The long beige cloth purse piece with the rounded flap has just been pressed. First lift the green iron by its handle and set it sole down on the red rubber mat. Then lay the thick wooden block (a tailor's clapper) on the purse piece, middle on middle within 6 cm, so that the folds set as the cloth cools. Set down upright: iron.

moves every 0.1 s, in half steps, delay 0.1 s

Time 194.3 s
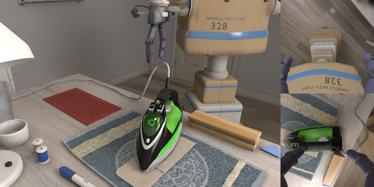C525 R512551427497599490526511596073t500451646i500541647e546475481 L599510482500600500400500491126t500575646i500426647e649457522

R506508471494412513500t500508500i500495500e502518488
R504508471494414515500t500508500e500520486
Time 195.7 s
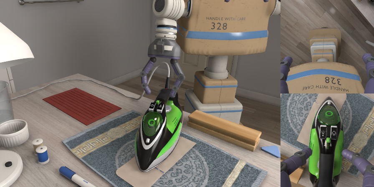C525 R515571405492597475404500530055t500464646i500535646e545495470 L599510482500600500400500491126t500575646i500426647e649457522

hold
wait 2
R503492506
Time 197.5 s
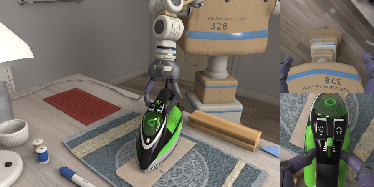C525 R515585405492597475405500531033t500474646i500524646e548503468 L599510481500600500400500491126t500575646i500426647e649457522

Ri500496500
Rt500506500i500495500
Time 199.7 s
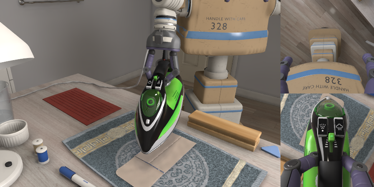C525 R513564400492597475405500531000t500493643i500506642e538493470 L598510481500600500400500491126t500575646i500426647e649457522

hold
hold
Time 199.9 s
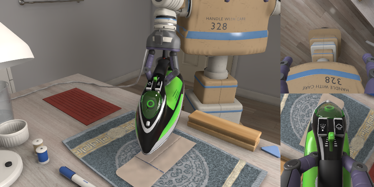C525 R513564400492597476405500531000t500493643i500506642e538493470 L598510481500600500400500491126t500575646i500426647e649457522

hold
hold
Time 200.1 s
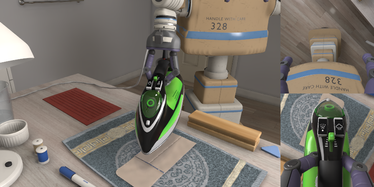C525 R513564400492597475405500531000t500493643i500506642e538493470 L598510481500600500400500491126t500575646i500426647e649457522

hold
R485490524500492500500
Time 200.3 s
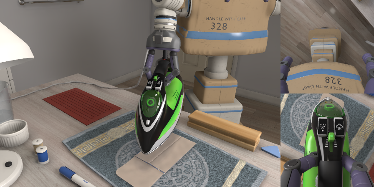C525 R513564400492597475405500531000t500493643i500506642e538493470 L598510481500600500400500491126t500575646i500426647e649457522

R463488541500482500500
R442486556498476502500t500522487e492486503
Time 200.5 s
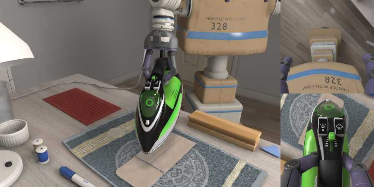C525 R509564404494597475403501524000t500493643i500505642e539492470 L599510481500600500400500491126t500575646i500426647e649457522

R430488565498470502500e477476507
R424490570500466502500e457472509
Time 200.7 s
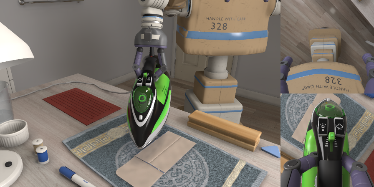C525 R502564410496596473401500514000t500493643i500505642e538490471 L598510481500600500400500491126t500575646i500426647e649457522

R422488570500464500500e441472513
R424488570500464500500e431476515
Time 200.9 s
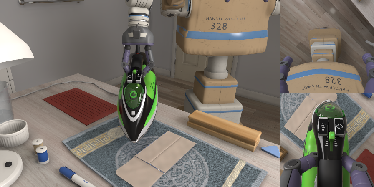C525 R493564417500596473400500501000t500493643i500505643e533487473 L598510481500600500400500491126t500575646i500426647e649457522

R426488568500464502500e426478517
R424486568500466502500e418478524
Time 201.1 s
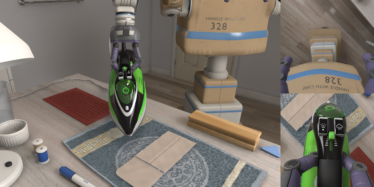C525 R485564424504596473401500488000t500493643i500505642e526484475 L598510481500600500400500491126t500575646i500426647e649457522

R422486570500464502500e411482529
R426488568500464502500e409488534
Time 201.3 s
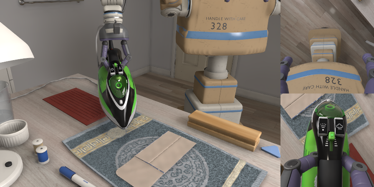C525 R476563432507596474403500475000t500493643i500505642e517482478 L598510481500600500400500491126t500575646i500426647e649457522

R426488566500466500500e407492542
R426486568500466500500e403500548
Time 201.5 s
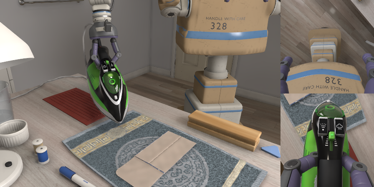C525 R468563439511596475407500463000t500493643i500505642e507481482 L598510481500600500400500491126t500575646i500426647e649456522

R424486568500466502500e406506554
R424486568500464502500e405516560
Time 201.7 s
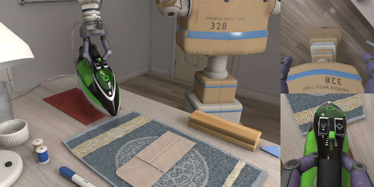C525 R459563446514596476413500451000t500493643i500505642e498481488 L598510481500600500400500491126t500575646i500426647e649457522

R426486566500466500500e406526568
R426488566500468500500e407538574
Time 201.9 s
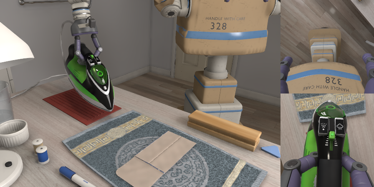C525 R451563453517596478420501440000t500493643i500505642e488483495 L598510481500600500400500491126t500575646i500426647e649456522

R435490559498470500500e416552571
R449498547498476502500e434556555
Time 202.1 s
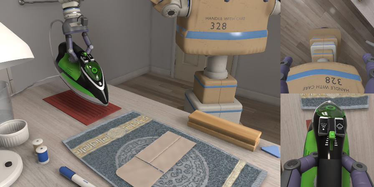C525 R444563459519596480427500432000t500494643i500505642e479488503 L598510482500600500400500491126t500575646i500426647e649456522

R464512535500482502500t500523486e452554538
R482532520500490502500e473546513
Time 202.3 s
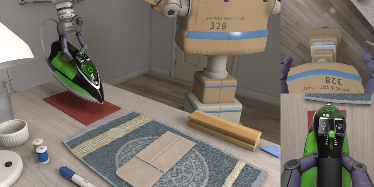C525 R439565463520596481432500427000t500494643i500505642e474493507 L598510482500600500400500491126t500575646i500426647e649456522

R495546511500496500500e491538493
R501544508e495532491
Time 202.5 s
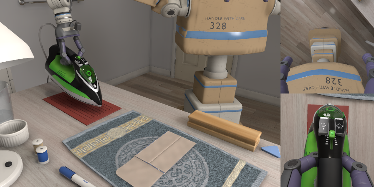C525 R438571464521596482433500426000t500494643i500505643e473497507 L598510481500600500400500491126t500575646i500426647e649456522

R499534510e494528497
R496524513e492526501
